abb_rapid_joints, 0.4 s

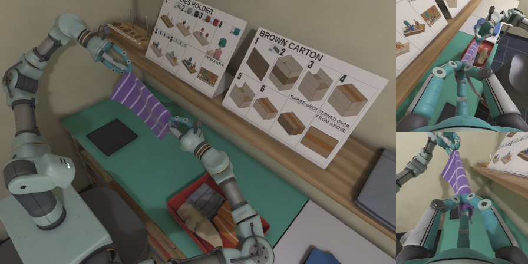R joints 86 36 -75 106 -27 23 -128, 486 75 404, 3 100 9, 83 3 -55, 0, tips 0 -5 147, 6 2 147, -4 9 147. L joints 137 66 -96 84 -66 93 -119, 468 299 524, 39 -77 -50, -66 -62 44, 0, tips 0 5 148, 6 -3 148, -8 -6 148. Torso joints 294. Base. Camera 47 -437 1043, 53 46 -71, 70 -71 6
T_ROB_R: MoveAbsJ [85.6,35.6,-75.0,106.0,-26.9,22.9,-128.2], vmax, fine, tool0;
T_ROB_R: g_MoveTo 0.0;
T_ROB_R: Set_thumb [0.0,-5.3,147.3];
T_ROB_R: Set_index [5.7,2.1,147.4];
T_ROB_R: Set_middle [-3.8,9.5,147.2];
T_ROB_L: MoveAbsJ [137.2,65.7,-96.4,84.0,-65.7,92.9,-118.7], vmax, fine, tool0;
T_ROB_L: g_MoveTo 0.0;
T_ROB_L: Set_thumb [0.0,4.8,147.7];
T_ROB_L: Set_index [6.2,-2.7,148.0];
T_ROB_L: Set_middle [-7.7,-6.1,148.3];
Set_torso [294.4];
Set_base [0.0,0.0,0.0];

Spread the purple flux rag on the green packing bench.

T_ROB_R: MoveAbsJ [97.7,35.6,-88.6,104.8,-27.9,24.0,-126.2], vmax, fine, tool0;
T_ROB_R: g_MoveTo 40.7;
T_ROB_R: Set_thumb [0.0,23.0,127.5];
T_ROB_R: Set_index [-26.0,-15.2,117.7];
T_ROB_R: Set_middle [26.1,-15.5,117.3];
T_ROB_L: MoveAbsJ [131.2,72.9,-97.8,89.9,-64.7,88.5,-123.5], vmax, fine, tool0;
T_ROB_L: g_MoveTo 42.8;
T_ROB_L: Set_thumb [0.0,-24.2,127.1];
T_ROB_L: Set_index [-27.9,16.1,116.2];
T_ROB_L: Set_middle [27.6,15.8,115.7];
